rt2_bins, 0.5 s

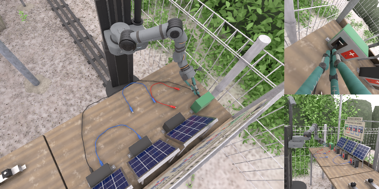R 575 407 56, 73 29 -62, 61 12 78, 9. Base. Camera 964 -211 1093, -43 20 -88, 34 94 4

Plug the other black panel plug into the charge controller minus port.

0 142 131 127 131 124 127 255 128 128 128
